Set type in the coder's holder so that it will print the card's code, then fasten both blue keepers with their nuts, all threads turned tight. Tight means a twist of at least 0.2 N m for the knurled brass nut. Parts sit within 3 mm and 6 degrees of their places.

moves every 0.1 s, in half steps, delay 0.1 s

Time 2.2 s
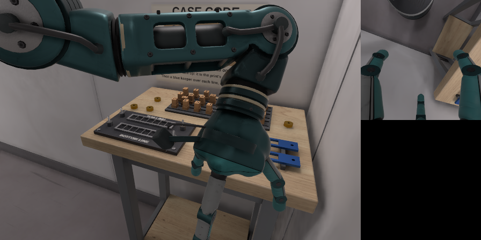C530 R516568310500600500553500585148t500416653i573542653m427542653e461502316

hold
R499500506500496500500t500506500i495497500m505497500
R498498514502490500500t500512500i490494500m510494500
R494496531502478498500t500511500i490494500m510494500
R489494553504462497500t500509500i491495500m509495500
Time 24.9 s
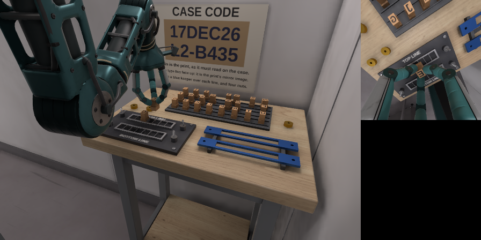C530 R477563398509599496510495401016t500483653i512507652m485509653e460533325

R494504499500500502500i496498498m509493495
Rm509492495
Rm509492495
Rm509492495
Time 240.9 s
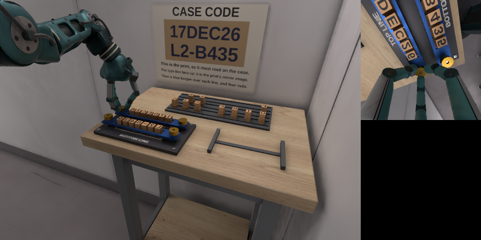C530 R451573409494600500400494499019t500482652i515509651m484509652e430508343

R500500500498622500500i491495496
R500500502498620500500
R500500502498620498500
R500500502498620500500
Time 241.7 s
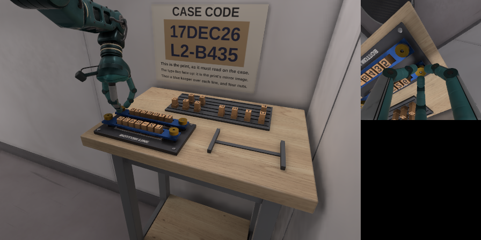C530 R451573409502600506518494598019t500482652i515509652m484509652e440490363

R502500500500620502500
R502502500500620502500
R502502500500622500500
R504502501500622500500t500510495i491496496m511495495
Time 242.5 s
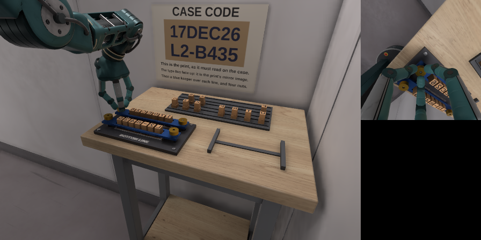C530 R451573409506600497593494464019t500482652i515509652m484509652e442507343

R502502496502622500500i492496496m511496495
R502502496500620500500i492496496m511496495
R502502496500618500500t500508497i494497498m508497497
R501502496502606498500t500503499i498499499m503499499
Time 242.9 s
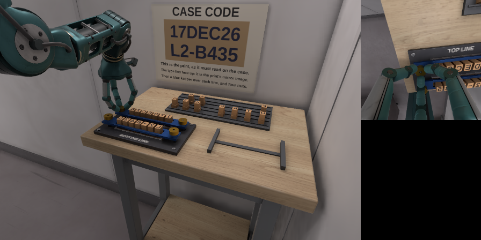C530 R451573409501600494532494406019t500482652i515509652m484509652e437513333

R500502498502588498500t500499500i501500500m499500500
R500502498502552498500t500499500i501501500m499501500
Rt500498500i502501500m498501500
Rt500498500i502501500m498501500
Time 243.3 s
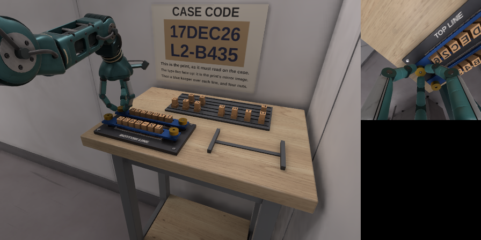C530 R451573409500600495491495401023t500480653i517510652m482510652e434514330

hold
hold
R500498500t500499500i501501500
R500498500500478500500
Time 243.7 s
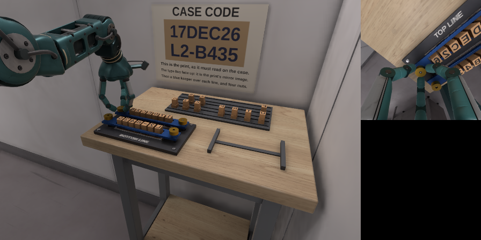C530 R451573409500600495491495400026t500478653i518510652m481511652e434514330

R500496498500436502500t500499500i502501500
R500496498502406502500
R500498500504396502500
R500500502504394502500
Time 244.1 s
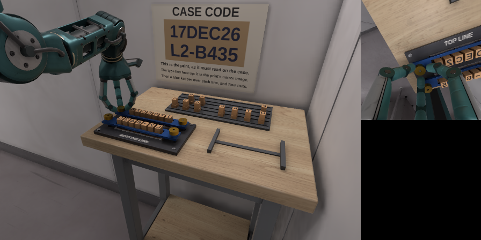C530 R451573409502600496548496412028t500477653i520511652m481511652e437513333

R502500502502394502500
R502500502502394502500
R502500502501394504500
R502502500499396504500m499500500
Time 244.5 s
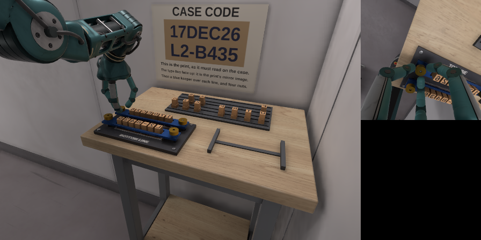C530 R451573409502600500596498472029t500477653i520511652m481511652e443506343

R502504500499396504500
R500504500499418504500t500506500i497498501m504498500
R498500500500460502500
R498500500t500506500i496498500
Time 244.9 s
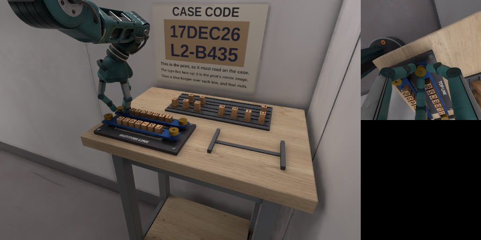C530 R451574409500600500596500527024t500481653i518511653m483510652e446497354

Rt500499499i495497500m504497500
Rt500505498i495497498m505497498
Rt500511495i488493494m512493494
R502500500500524500500t500513495i486492492m513492492
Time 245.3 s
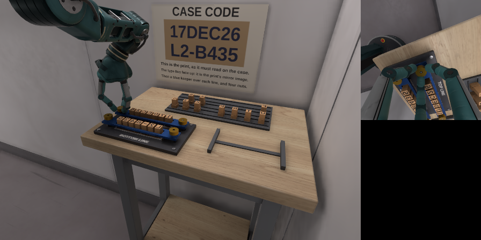C530 R451574409500600500596500527020t500482653i516509653m484509653e446497354

R502500500500566500500
R502500500500596500500t500512494i486492492m513492492
R502498500500606500500t500514493i485491491m515491491
R502500500500608498500t500512494i486492492m513492493
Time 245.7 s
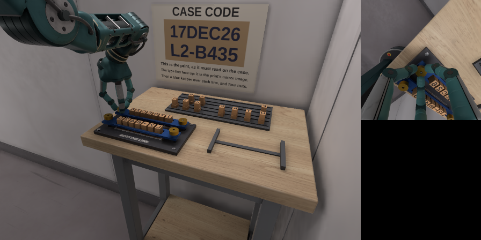C530 R451574409500600499595500468019t500482652i516509653m485509652e444506343

R502500500500608498500t500514494i484491491m514491492
R502498498502608498500t500515493i483490490m516490490
R502498498502608498500i482489489m517490490
R502498498502584498500t500516492
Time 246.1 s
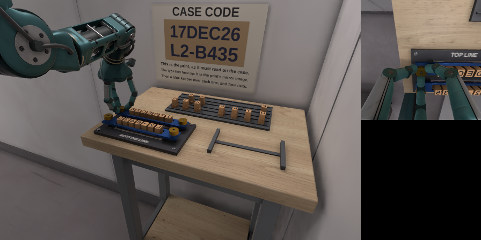C530 R451574409500600499544499410019t500483652i516509652m484509652e437513331

R500498498502544500500m518489489
hold
hold
hold
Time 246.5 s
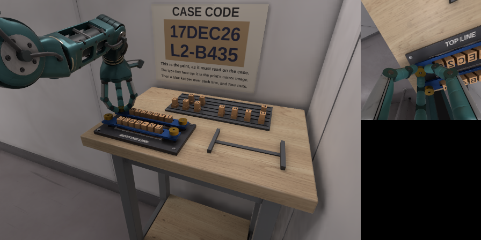C530 R451574409499600500527500404019t500483652i515509652m484509652e436514329

R500500498498540498500
R500500498498572498500
R500498500502556498500
R500498502502524500500i485491491m518489489
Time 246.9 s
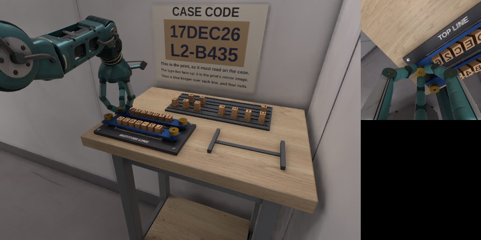C530 R451574409500600500495500400019t500482653i515508651m484509652e433515327

hold
Rm517488489
Rt500512494i487492493m513491492
Rt500504498i495497498m505497498
Rt500499500i501500500m499500500
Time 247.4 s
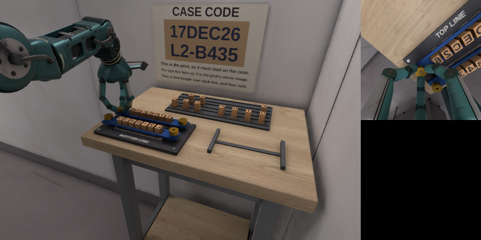C530 R451574409500600500492500400019t500482652i516509652m484509652e433515327

R502500498500502500500t500498500
Rt500498500i501501500m499501500
Rt500498500i502501500m499501500
R500500500t500497500m498501500
